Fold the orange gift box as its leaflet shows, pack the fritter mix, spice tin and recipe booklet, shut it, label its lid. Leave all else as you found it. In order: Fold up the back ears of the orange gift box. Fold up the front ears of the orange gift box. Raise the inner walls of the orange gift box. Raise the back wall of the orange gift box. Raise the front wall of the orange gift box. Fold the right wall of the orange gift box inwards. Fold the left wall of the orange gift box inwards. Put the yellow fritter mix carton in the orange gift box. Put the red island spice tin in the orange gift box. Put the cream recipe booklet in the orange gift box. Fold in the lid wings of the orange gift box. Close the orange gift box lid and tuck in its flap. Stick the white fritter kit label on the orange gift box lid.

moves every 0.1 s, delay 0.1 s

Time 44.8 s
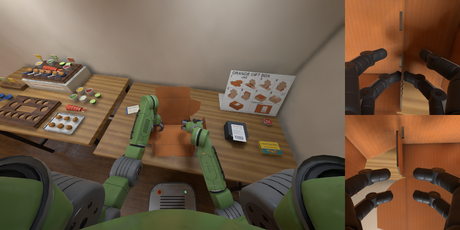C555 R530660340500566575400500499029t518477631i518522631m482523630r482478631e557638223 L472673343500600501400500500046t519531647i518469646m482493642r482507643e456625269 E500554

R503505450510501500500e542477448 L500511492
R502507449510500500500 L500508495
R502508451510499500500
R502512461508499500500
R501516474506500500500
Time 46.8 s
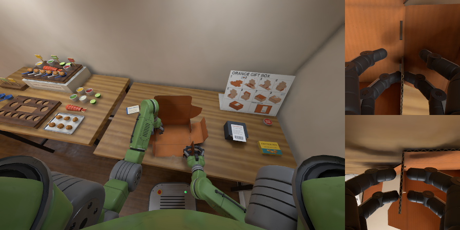C555 R531678312500550587400500500010t518486631i518512631m482512630r482488631e591628214 L472675341500600501400500500046t519531647i518469646m482493642r482507643e455626267 E500554

Rt500504500i500495500m500495500r500506500
Rt500504500i500495500m500495500r500506500
Rt500505499i500500499m500495500r500501499
Rt500505500i500500499m500500499r500500499
Rt500502498i500494497m500495497r500507496
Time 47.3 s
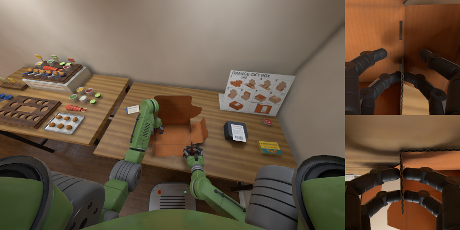C555 R530678312500550587400500500000t518492631i518508631m482508631r482491632e591628214 L472675341500600501400500500046t519531647i518469646m482493642r482507643e455626267 E500554

Rt500508493i500483490m500485490r500518489
R499499501499500500500t500514488i500475482m500476482r500525481
R499498501496501500500t500515488i500474479m500475480r500526479
R500497502492501500500
R500496505487500500500e474505483
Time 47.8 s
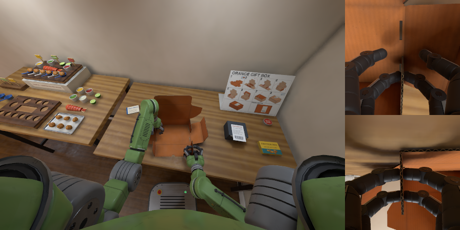C555 R530677312500553585400500501000t518493630i518507631m482507630r482493631e588629212 L472675341500600501400500500046t519531647i518469646m482493642r482507643e455626267 E500554

R500494507484500500500e465508485
R500494507482500500500e462511495
R499495508482500500500
R499495508482500500500
R499496509481500500500
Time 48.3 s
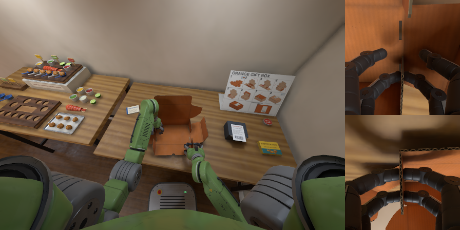C555 R531675316500578563400500501000t518493630i518506631m482507630r482493631e569634210 L472675341500600501400500500046t519531647i518469646m482493642r482507643e455626267 E500554

R499497510481500500500
R499497509481500499500
R499498509481500499500
R500499510480500500500
R500500510480501500500
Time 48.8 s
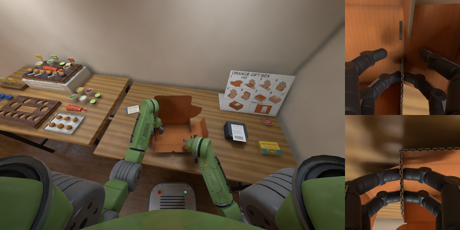C555 R531674320499594534400500499000t518493630i518506631m482507630r482493630e554638229 L472675341500600501400500500046t519531647i518469646m482493642r482507643e455626267 E500554

R500501509481501499500
R500502509481500499500
R500503509481500499500
R500504509481501499500
R500505509481501499500r500526481
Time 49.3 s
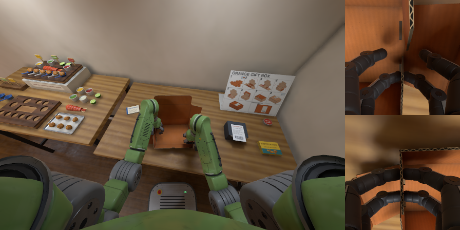C555 R531674324500600504400500499000t518493630i518506631m482507630r482493630e548633252 L472675341500600501400500500046t519531647i518469646m482493642r482507643e456626267 E500554

R500505508481501500500
R500505507482501499500
R500504503489500499500
R500503500496500499500
hold
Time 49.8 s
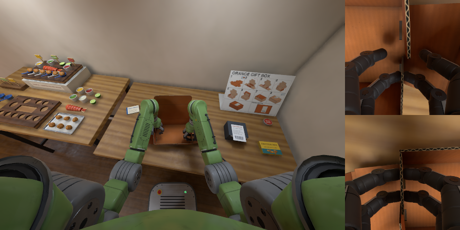C555 R530675327499598478400499500000t518493630i518506631m482507630r482493631e545624265 L472675341500600501400500500046t519531647i518469646m482493642r482507643e455626266 E500554

hold
L500503499
Rt500485510i500502502
Rt500475511i500513506
R500503498t500470512
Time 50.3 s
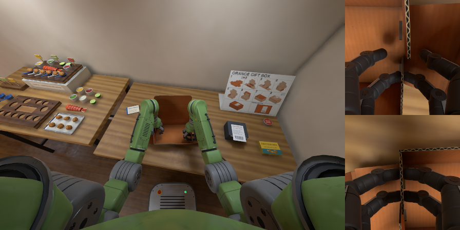C555 R531675327499598478400499500012t518482638i518509633m482507630r482493631e545624266 L472675341500600501400500500046t519531647i518469646m482493642r482507643e456626267 E500554

Rt500482505i500514506
Rt500499502i500509505
Rt500507500i500504504
Rt500509499i500502503m500475481
Rt500506498
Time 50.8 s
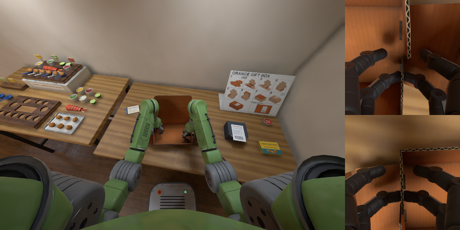C555 R530675327499598478400499500036t518471643i518523641m482507630r482493631e545624266 L472675341500600501400500500046t519531647i518469646m482493642r482507643e455626267 E500554

hold
hold
R500505501502500499500e500494498 Le500502500
R500507505504500499500e500498496
R500508506506500499500e501505494
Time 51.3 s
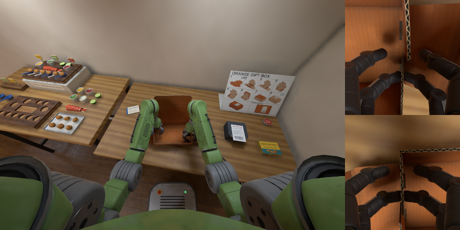C555 R531676328499598481400499500033t518475641i518524642m482507630r482493631e545624265 L472676341500600501400500500046t519531647i518469646m482493642r482507643e456628267 E500554

R500509506508500499500e501509491
R500510505509500499500e502511489 Le500496500
R500511504509500500500e502514488 Le500494500
R500511503508500500500
R500510503507500499500
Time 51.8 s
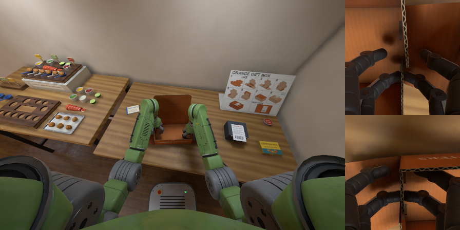C555 R531679332499600496400499499033t518475641i518524642m482507631r482493631e546628260 L472675341500600501400500500046t519531647i518469646m482493642r482507643e455625267 E500554

R500507501505500499500
hold
hold
Lt500490500i500509500
Lt500481499i500512499
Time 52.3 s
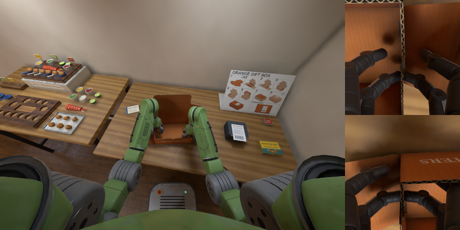C555 R531679333499600501400499499033t518475641i518524642m482507630r482493630e546629258 L472675342500600501400500500037t519526647i518473647m482493642r482507643e456625267 E500554

Lt500479497i500516496
Lt500479495i500516495
Lt500483495i500515494
Lt500484494i500513495
Lt500481491i500513495
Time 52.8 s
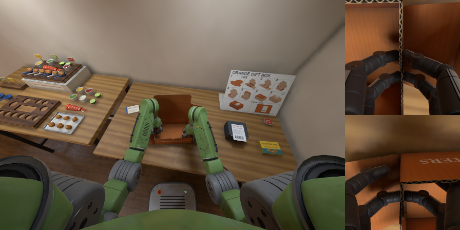C555 R531679333499600501400499499033t518475641i518524642m482507630r482493630e546629258 L472675342500600501400500500000t519503644i518489642m482493642r482507643e456625267 E500554

Lt500479489i500514494
hold
Lt500494495
Lt500495494i500517493r500490496
Lt500494492
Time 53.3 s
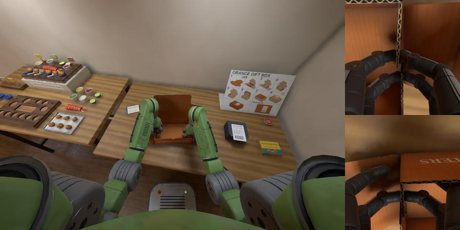C555 R531679333499600501400499499033t518475641i518524642m482507630r482493630e546629258 L472675342500600501400500500000t518502643i518488643m482493642r482507643e456625267 E500554

Lt500490491i500515494r500489496
Lt500485490i500513494
hold
hold
Rm500482489r500518489 L500504499
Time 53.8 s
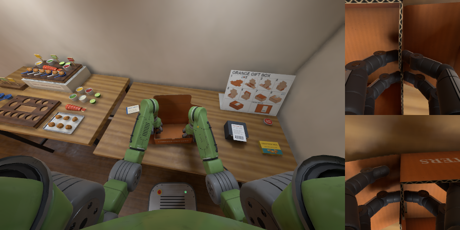C555 R531679333499600501400499499033t518475641i518524642m482507630r482493630e546629258 L472675342500600501400500500000t518503642i518489642m482493642r482507643e456625267 E500554

Rm500495498r500505498 L500506499
Rt500499500i500501501m500501500r500500501 L500506498
R500502499t500498500i500501503r500499500
R500487498498500500500t500497499i500502504m500502500r500498500
R500470497498500501500t500497499i500502504m500502500r500497500
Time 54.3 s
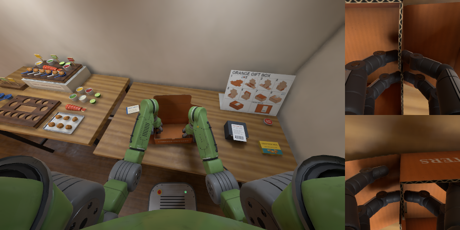C555 R531677332499600499400499498037t518473641i518525644m482509631r482491631e546628258 L472675341500600501400500500000t518503642i518489642m482493642r482507643e455625267 E500554

R502460498498499502500t500495496i500511503m500510499r500490499
R505460500498499502500t500494494i500522502m500520500r500480499
R516462506499499502500t500496494i500523501m500519500r500481500
R528465511500500503500t500499496i500516499
R537469513501500504500t500501498i500507499
